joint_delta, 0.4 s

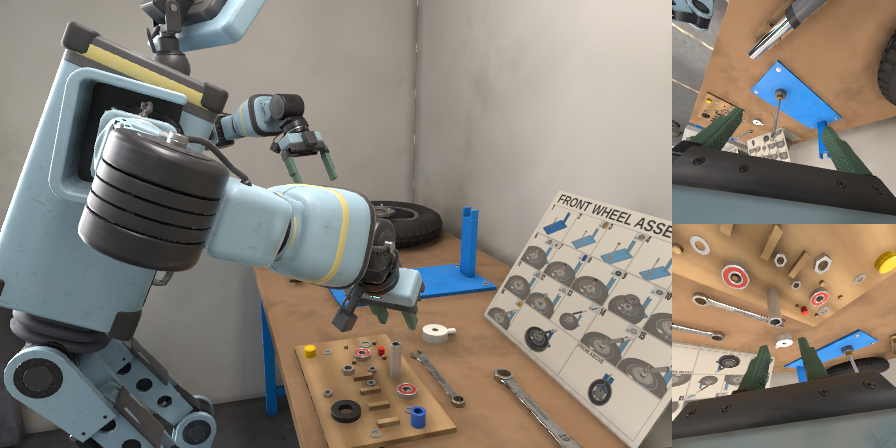R joints 98 87 -97 126 77 -34 -5, 430 -324 105, 44 43 -79, -70 71 -1, 40. L joints 98 68 -61 129 95 -73 -3, 433 214 257, 24 -46 -86, 88 47 0, 110. Torso joints 418. Base. Camera 134 -996 449, 27 93 -25, 96 -28 -2

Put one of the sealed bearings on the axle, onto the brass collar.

R449558481450548579414503 L500499500499500499500500 B500500500
